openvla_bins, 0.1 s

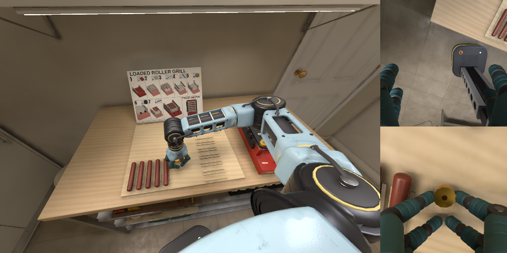R -54 166 584, 0 69 72, 88 -34 33, 21, tips 19 -17 130, 19 20 131, -19 9 127, -19 -9 128. L -440 104 134, 0 70 72, 88 -34 33, 112, tips 19 66 131, 19 -66 131, -19 -66 131, -19 66 131. Base. Head -28 46. Camera 557, 0 -70 -72

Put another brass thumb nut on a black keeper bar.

128 124 124 128 128 128 13 128 128 129 128 129 129 128 130 129 128 126 129 128 128 128 128 128 128 255 128 128 128 128 128 128 128 128 128 128 128 128 128 128 128 128 128
